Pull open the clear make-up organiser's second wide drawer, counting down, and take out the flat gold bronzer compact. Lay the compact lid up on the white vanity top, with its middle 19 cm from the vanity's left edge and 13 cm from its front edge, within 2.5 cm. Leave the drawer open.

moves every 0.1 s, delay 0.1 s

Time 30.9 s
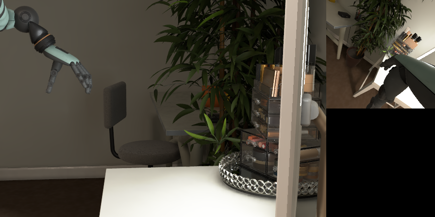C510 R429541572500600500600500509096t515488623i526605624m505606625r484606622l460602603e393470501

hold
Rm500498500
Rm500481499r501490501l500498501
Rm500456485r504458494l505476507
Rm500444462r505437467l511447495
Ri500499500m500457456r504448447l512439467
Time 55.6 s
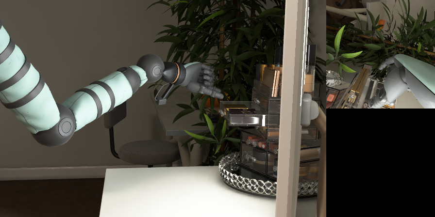C510 R541541562592539494513484598056t515498624i525595626m505544574r489540566l473538559e440548482

R505499498509512510500
R504499499510512510500
R504499500510511510500
R505499499510511510500
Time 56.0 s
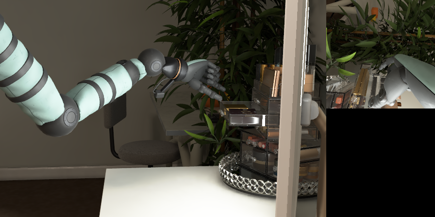C510 R543541561583554486532474591056t515498624i525595626m505544574r489540566l473538559e441543488

R505498499510512509500
R505499498510512510500
R505499498509511510500
R506499498509511509500
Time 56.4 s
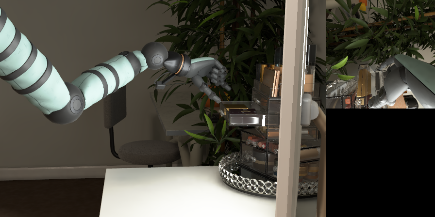C510 R545541561571568482552467579056t515498624i525595626m505544574r489540566l473538559e444537494

R505499499510511510500
R505499498510512510500
R506499497510512510500
R505499498510511510500
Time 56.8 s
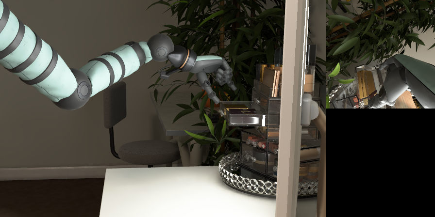C510 R547542560556581482570465563056t515498624i525595626m505544574r489540566l473538559e448529499

R505499498509511510500
R505499498509511510500
R505499498510511509500
R505500497510511510500
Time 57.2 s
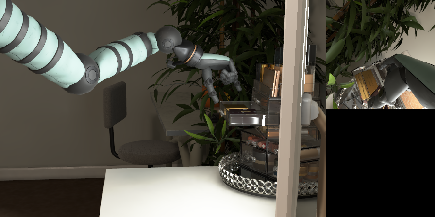C510 R548542559540591487584469544056t515498624i525595626m505544574r489540566l473538559e452521503

R506500497510512510500
R506499497510512510500
R505500497509511510500
R506502497508510510500
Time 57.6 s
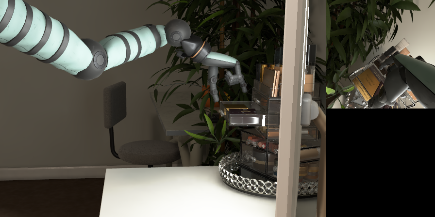C510 R550542558524597496594478524056t515498624i525595626m505544574r489540566l473538559e457512504

R509508498506507512500
R510514499503504513500
R507518499500502510500
R504519500500500507500
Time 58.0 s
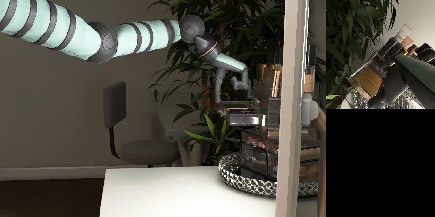C510 R553546557506600501599494513056t515498624i525595626m505544574r489540566l473538559e463502504

R501518500
R500514499
R495509501500500500500
R492503501
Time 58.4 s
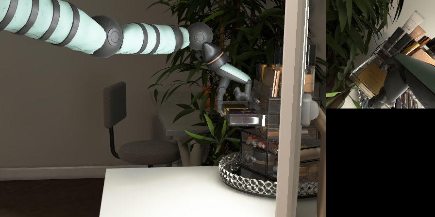C510 R553554557502600501599498513056t515498624i525595626m505544574r489540566l473538559e464503503

R493500501
R494500500
hold
Ri499495500
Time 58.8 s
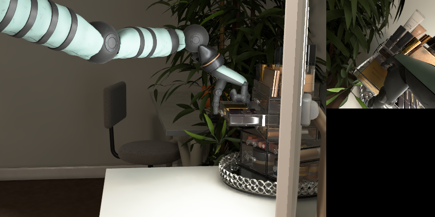C510 R551554557502600501599498513059t515498624i525599625m505544574r489540566l473538559e462505503

Ri499494501
Ri499493501
hold
R498499501i499492501
R498497501i499491501
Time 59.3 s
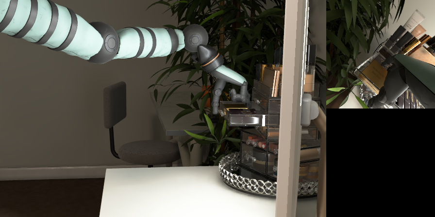C510 R551554557502600500599498513058t515498624i525599625m505544574r489540566l473538559e462505503

R498494501i499491502
R498491501500500499500i499490502
R497489501
R496489501500499498500i499489501
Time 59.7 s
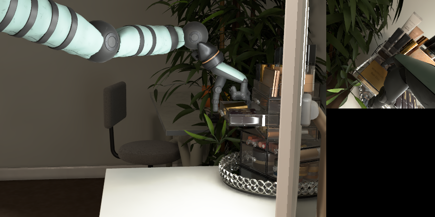C510 R551550557503600501599497513058t515498624i525598625m505544574r489540566l473538559e462504504

R495489501500499498500
R494491501500500498500i499489501
R496495501
hold
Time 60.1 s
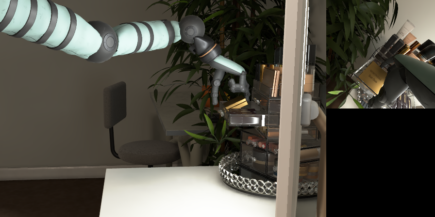C510 R550546558506600501599493513057t515498624i525595625m505544574r489540566l473538559e461505505

hold
hold
R496499500500499499500
R494496500500499497500
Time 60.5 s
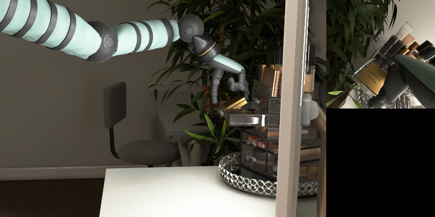C510 R550545558508600501599492513056t515498624i525595626m505544574r489540566l473538559e460506505

R492495501500500496500i499491501
R491495501500500495500
R490495501501500494500
R489498500501500493500i499493501
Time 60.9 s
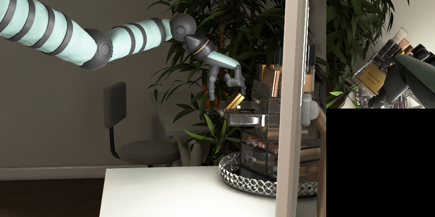C510 R547542558516599503598484513055t515498624i525592626m505544574r489540566l473538559e456511505

R488499500500499492500
R488500500500500491500i499496501
R488502500501500490500i500497501
R487504500501500491500i500499500
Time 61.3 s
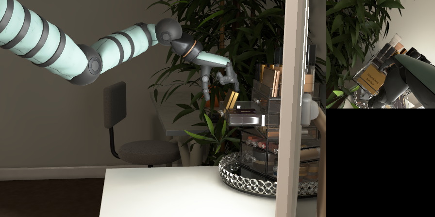C510 R543541558530595504595470513054t515498624i524590627m505544574r489540566l473538559e449521504

R489504500501500492500
R492503501500500493500i500499500
R496498500i500501500
R498493501499499498500
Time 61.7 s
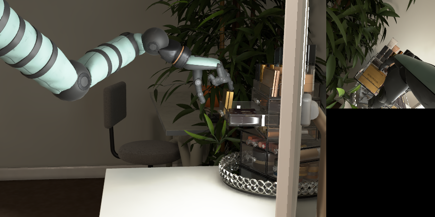C510 R540541558539592505591461512055t515498624i525592626m505544574r489540566l473538559e445527502

R499491502496496496500i500501499
R498495503491492494500i500503499
R498498504489490493500
R498498505488490492500
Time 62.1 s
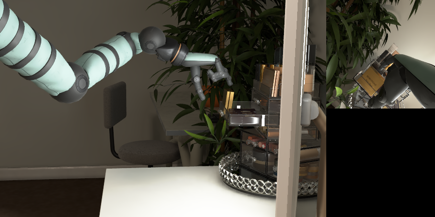C510 R539538559546589499586456526056t515498624i525594626m505544574r489540566l473538559e443529501

R498498504488490492500i500501500
R497498504489490492500
R498499504489490492500
R498499504488490492500
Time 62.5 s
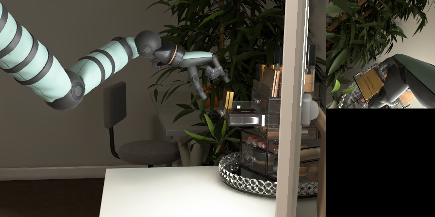C510 R539537561557581492574452547056t515498624i525595626m505544574r489540566l473538559e441534499

R498498504488490492500
R498499504489490492500
R498501503489490492500
R499502502488490492500
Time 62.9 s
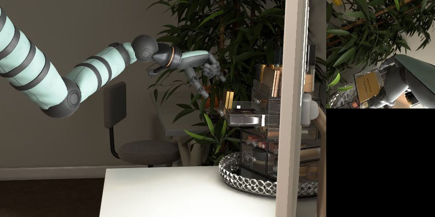C510 R538537562569572487560454566056t515498624i525595626m505544574r489540566l473538559e439538496

R500502501488490492500
R501503500489490492500
R501504500489490492500
R501505500489490492500
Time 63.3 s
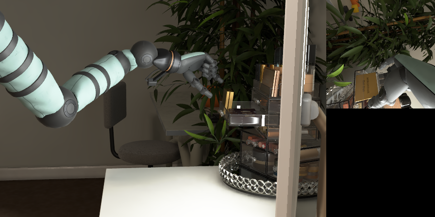C510 R539538563579560487543462582056t515498624i525595626m505544574r489540566l473538559e439543491

R502505500489489492500
R502506498488490492500
R501505499488490492500
R501505500489490492500
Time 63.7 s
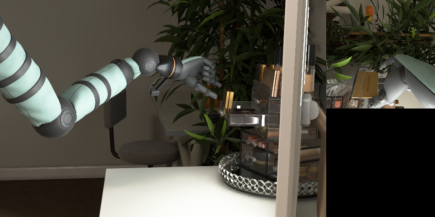C510 R540539563588547490525473593056t515498624i525595626m505544574r489540566l473538559e439547485

R502505499489490492500
R502505499489490493500
R502504499491492494500
R501503499494494496500
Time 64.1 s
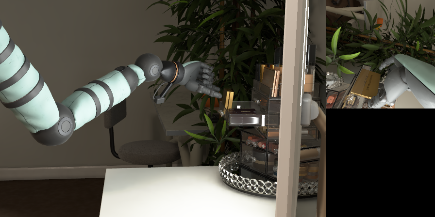C510 R541541562593536496509487599056t515498624i525595626m505544574r489540566l473538559e439550480

R501501499497497498500
hold
R500500501
hold
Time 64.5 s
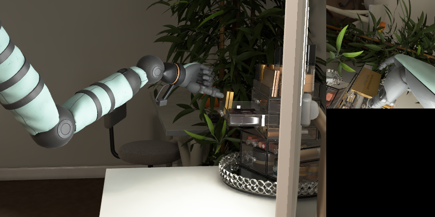C510 R541541562594534498506490599056t515498624i525595626m505544574r489540566l473538559e440550479

Rt500499500i500501500
R503501500t500498500i500502500
R507503500
R512505499
R514506498
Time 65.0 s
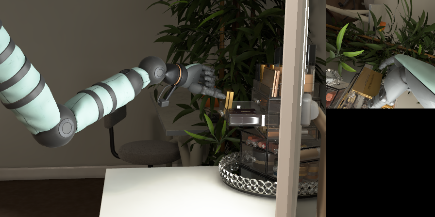C510 R544542562594534498506490599059t515496624i525597626m505544574r489540566l473538559e441549480

R512505499
R508504500
R504502500
hold
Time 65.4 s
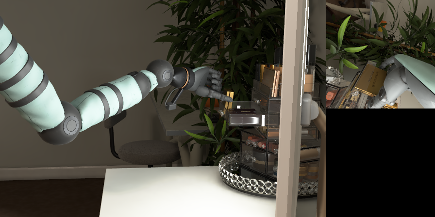C510 R548544562594534498506490599059t515496624i525597626m505544574r489540566l473538559e443548480

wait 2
Rt500504500i499496500
Rt500508500i499493500
Rt500511500i499490500
Rt500511500i499489500
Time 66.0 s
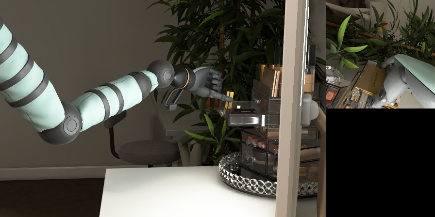C510 R548544562594534498506489599049t515503624i524590626m505544574r489540566l473538559e443548479

Rt500502500i500498500
Rt500510500i499491500m500500499r500501499l500500499
Rt501520499i498481499m500500497r500500497l500500497
Rt502527498i498474498
Ri498474497m500500497r500500497
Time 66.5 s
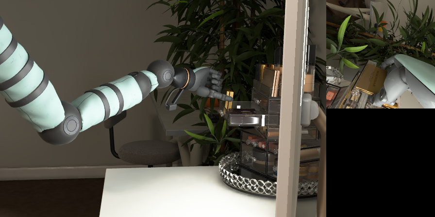C510 R548544562594534498506489599044t514507624i524587626m505544572r489540563l473538557e443548479

Rt503528497i498473496m500500497r500500497l500500498
Rm500500497l500500498
Rm500500497r500500497l500500498
Rt504527497m500500497r500501497l500501498
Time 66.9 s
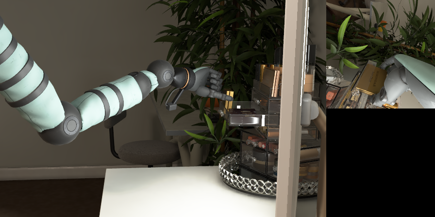C510 R548544562594534498506489599044t513507624i524587626m505544568r489540560l473538555e443548479

hold
Rm500500497r500501498l500501498
hold
Rm500500497r500501498l500501498
R500497500
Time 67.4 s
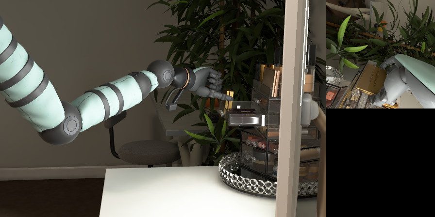C510 R548544562594534498506489599044t513507624i524587626m505544565r488541557l473539552e443548479

R500491500e500491500
R500483500e500482500
R500477500e500478500
R500475500e501478501
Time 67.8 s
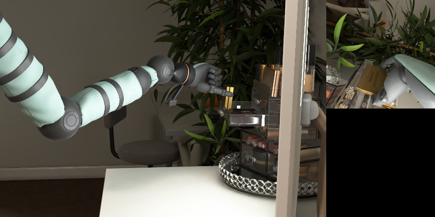C510 R548539562594534498506489599044t513507624i524587626m505544563r488542556l472540551e443542480

R500476500t505528497m500501500r500501500l500501500e501479501
R500480500e500480500
R500488500e499483499
hold
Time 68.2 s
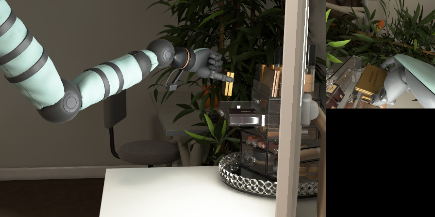C510 R548529562594534498506489599044t514507624i524587626m505545563r488543556l472541551e443533480

hold
hold
hold
hold
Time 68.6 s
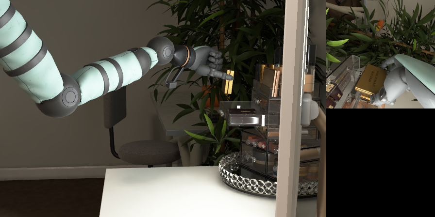C510 R548529562594534498506489599044t515507624i524587626m505545563r488543556l472541551e443533479

R488497500
R475496501
R466500499501502502500
R466502495504504505500
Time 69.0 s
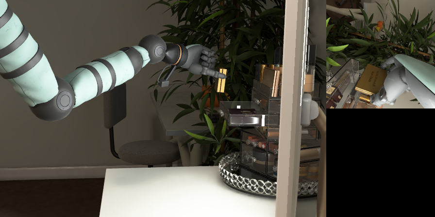C510 R538528562594535497507489599044t515507624i524587626m505545563r488543556l472541551e438536479

R473509490506506508500
R482516486508508511500
R487518484509509513500
R488518482509510513500
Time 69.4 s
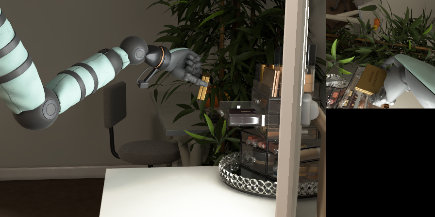C510 R529535556586550492521480596044t515507624i524587626m505545563r488543556l472541551e431540476

R488518482509510513500
R488519483509510513500
R489519483509510513500
R488519482508509513500
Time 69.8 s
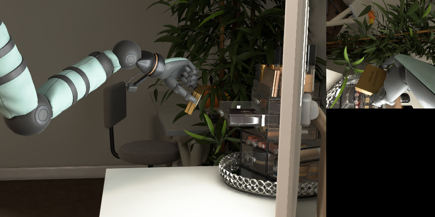C510 R523544548573568489540473588044t515507624i524587626m505545563r488543556l472541551e428542473

R488519482508509513500
R488519482509510513500
R489519482509510513500
R489519482509509513500
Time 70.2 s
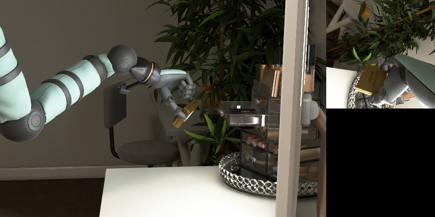C510 R517553539556582490557471577044t515507624i524587626m505545563r488543556l472541551e425545469

R489519482509509513500
R489519481509510513500
R489519481509510513500
R488520481509510513500
